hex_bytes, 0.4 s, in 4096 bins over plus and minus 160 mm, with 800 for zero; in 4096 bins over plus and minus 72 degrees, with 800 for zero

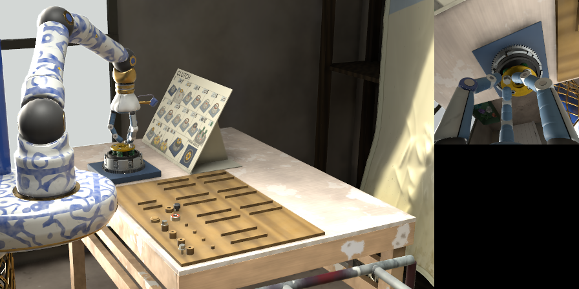R -285 597 2069, 0 100 -1, -37 -1 -93, 22, tips 0 -19 147, 17 9 147, -16 10 147. Base. Camera 708, 0 29 96, 100 -1 0

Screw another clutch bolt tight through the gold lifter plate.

94699475980380271DD8B8008008008008008008027F4800800800800
